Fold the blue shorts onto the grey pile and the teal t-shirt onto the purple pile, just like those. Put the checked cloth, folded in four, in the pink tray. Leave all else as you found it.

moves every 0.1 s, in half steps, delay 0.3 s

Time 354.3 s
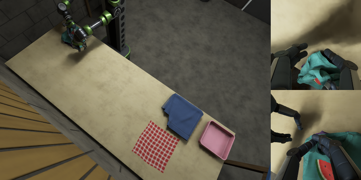C568 R374754469496577436407521532000t500496645i512499646m488503648e392700589 L392764449498597524403504475042t500530646i512471647m488471646e469701503

R503496512479512497500 L489508508500500500500
R502496510483510499500 L492506507
R503498508
hold
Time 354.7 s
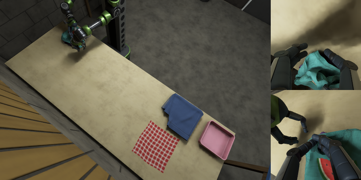C568 R375753471493567426411529535000t500496645i512499646m488503648e395699595 L390766451498597524403504475042t500530646i512471647m488471646e469701502

hold
hold
hold
L500502504
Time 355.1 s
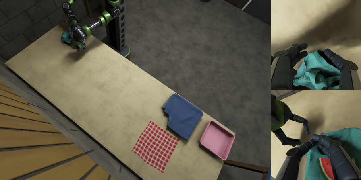C568 R375753472491564424412530536000t500496645i512499646m488503648e396699597 L389767451498597525403504475042t500530646i512471647m488471646e468701502

L499506506
L497512512
L496516514
L495516515
L497516516
L499516517
